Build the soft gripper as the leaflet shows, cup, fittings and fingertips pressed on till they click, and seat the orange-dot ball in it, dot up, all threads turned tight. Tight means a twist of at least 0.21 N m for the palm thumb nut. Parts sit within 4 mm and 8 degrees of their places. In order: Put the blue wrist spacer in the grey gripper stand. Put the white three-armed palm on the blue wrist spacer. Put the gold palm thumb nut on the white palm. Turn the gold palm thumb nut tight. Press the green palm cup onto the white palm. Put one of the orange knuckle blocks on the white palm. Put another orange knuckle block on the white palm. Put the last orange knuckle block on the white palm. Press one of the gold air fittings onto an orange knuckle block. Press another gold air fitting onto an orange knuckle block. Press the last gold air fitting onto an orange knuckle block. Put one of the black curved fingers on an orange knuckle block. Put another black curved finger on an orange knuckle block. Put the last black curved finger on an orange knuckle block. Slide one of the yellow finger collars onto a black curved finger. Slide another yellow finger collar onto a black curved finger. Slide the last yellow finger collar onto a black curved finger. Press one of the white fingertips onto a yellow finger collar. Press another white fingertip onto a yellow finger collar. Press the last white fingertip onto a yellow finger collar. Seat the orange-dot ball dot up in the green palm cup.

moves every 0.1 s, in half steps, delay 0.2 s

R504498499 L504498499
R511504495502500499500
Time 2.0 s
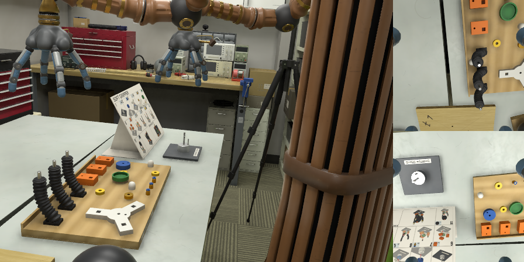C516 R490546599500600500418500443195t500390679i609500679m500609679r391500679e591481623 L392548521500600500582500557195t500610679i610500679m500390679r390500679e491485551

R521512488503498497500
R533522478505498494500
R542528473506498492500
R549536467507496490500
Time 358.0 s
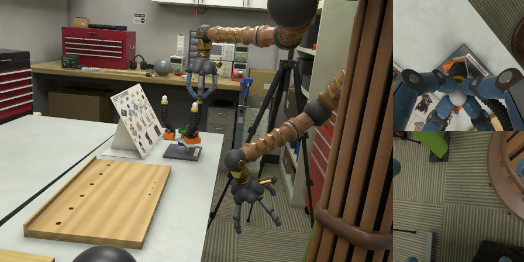C516 R573670568542586530434552446195t500390679i609500679m500609679r391500679e627570593 L510574660500600500600500491019t500518674i518502674m500479676r482501674e586498587

L498522494t500486491i479507486r520507487
L499518496t500491495i482498490m500519487r518499490
L498516494
L498516494
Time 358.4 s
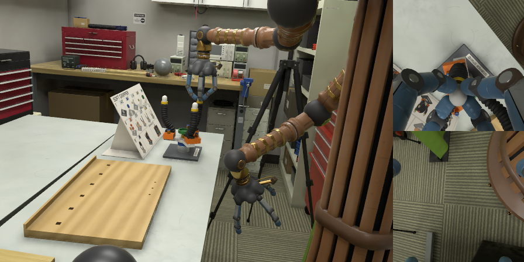C516 R573670568542586530434552446195t500390679i609500679m500609679r391500679e627570593 L510576660500600500600500491019t500518674i518502673m500479676r482501673e585499587

L499516496
L499520496
L499522496
hold
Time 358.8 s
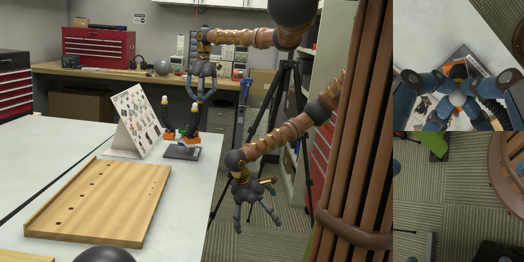C516 R573670568542586530434552446195t500390679i609500679m500609679r391500679e627570593 L510577660500600500600500491018t500517673i518501674m500480675r482500673e585500587

hold
L499500496
hold
hold
hold
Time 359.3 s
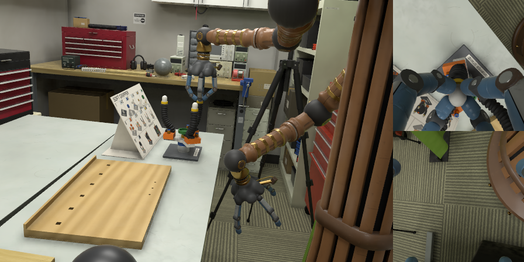C516 R573670568542586530434552446195t500390679i609500679m500609679r391500679e627570593 L510577660500600500600500491018t500518673i518501674m500480675r482500674e585500587

hold
hold
L499502496
L496500495t500495497i487500493m500513492r513500493
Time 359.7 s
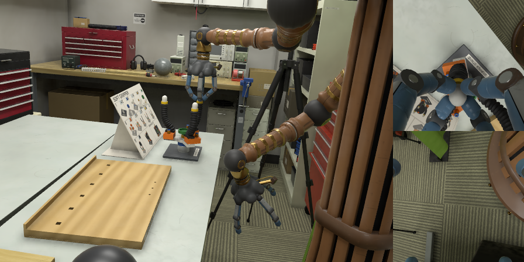C516 R573670568542586530434552446195t500390679i609500679m500609679r391500679e627570593 L510577660500600500600500491018t500518674i518501674m500480675r482500674e585500587

L496498493500498500500t500497499i490500496m500509495r509500496
L494498493500496500500t500499500i493500497m500506496r507500497
L496500493501494502500t500500501i495499498m500504497r505500498
L498504494i496499498m500503498r504500498
L499506498t500501500i497499499m500501499r503500499
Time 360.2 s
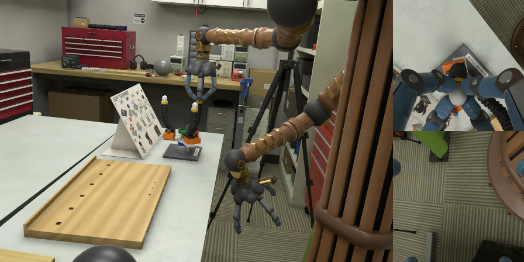C516 R573670568542586530434552446195t500390679i609500679m500609679r391500679e627570593 L509576659500600500600500492020t500519674i519501675m500479675r481500674e585499587

L499506498m499500500r502500500
Li497498499r501500500
Li498498499m499500500
Li498498500m500499501
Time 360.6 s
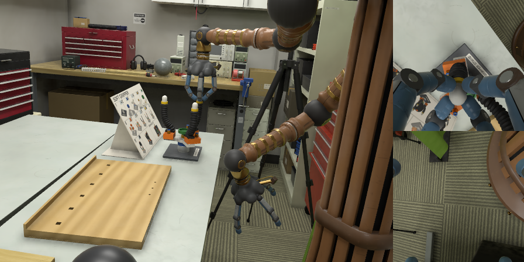C516 R573670568542586530434552446195t500390679i609500679m500609679r391500679e627570593 L509576659500600500600500494022t500520675i520501675m501479675r481500674e585500587

L499498498
hold
Lt500500501i497499499m500502499
hold
hold
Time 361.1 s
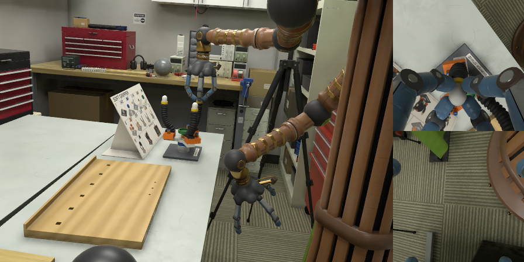C516 R573670568542586530434552446195t500390679i609500679m500609679r391500679e627570593 L509576659499600500600501494023t500520675i521501676m500478676r480500675e585500587

Lm500502499
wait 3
Lt500508503i505499502m500494502r494500503
L499502496t500536507i535499507m500465507r464500508
L498502494t500557506i559499506m500441506r440500507
L501500496t500555501i561500501m500440501r439500501
Lt500538496i543500496m500459496r458500496
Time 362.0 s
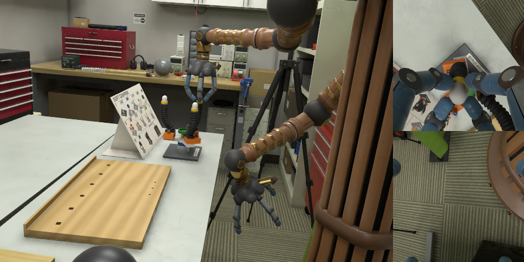C516 R573670568542586530434552446195t500390679i609500679m500609679r391500679e627570593 L509576659499600500600501494032t500526678i524500677m500475677r476500677e585500587

hold
hold
Lt500502499
hold
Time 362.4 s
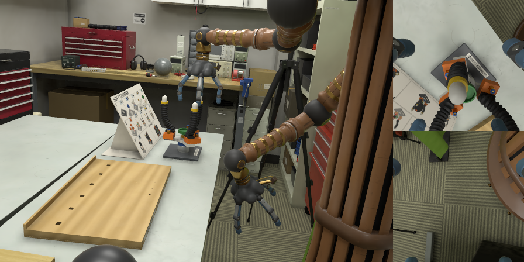C516 R573670568542585530434552446195t500390679i609500679m500609679r391500679e627570593 L509577659499600500600501494160t500590681i589500680m500411680r411500681e585500586

hold
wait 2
L499496498
L499494498
L499490496
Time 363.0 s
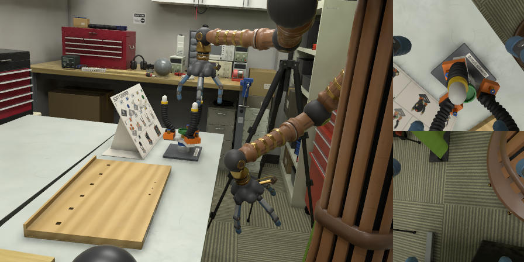C516 R573670568542585530434552446195t500390679i609500679m500609679r391500679e627570593 L509577659499600500600501494168t500594679i594500679m500406679r407500679e585500586

L501486496
L501480498
L501474498
L500456494499498498500
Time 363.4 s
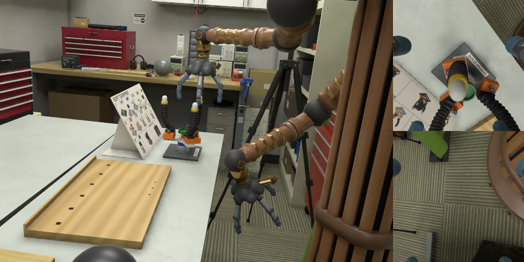C516 R573670568542585530434552446195t500390679i609500679m500609679r391500679e627570593 L509575659499600500600501494168t500594679i594500679m500406679r407500679e585500587

L499432490499498496500
L491418467498496492500e492452509
L484416436497494490500e500452506
L477434405497494488500e503464503
